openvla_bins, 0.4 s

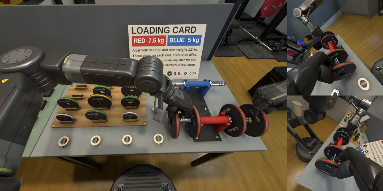R 437 69 439, 1 72 69, -100 2 -1, 1, tips 16 36 124, 16 59 125, 7 45 63, -10 43 56, -22 41 51. L 119 78 437, 0 62 79, -100 2 -2, 1, tips 15 -35 124, 16 -58 125, 7 -45 63, -10 -43 56, -22 -42 51. Base. Head -2 47. Camera 1322, 0 -61 -79

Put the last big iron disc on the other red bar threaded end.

121 127 127 128 128 128 0 128 128 128 128 128 128 128 128 128 128 128 128 128 128 128 135 128 128 128 128 128 0 128 128 128 128 128 128 128 128 128 128 128 128 128 128 128 128 128 128 128 128
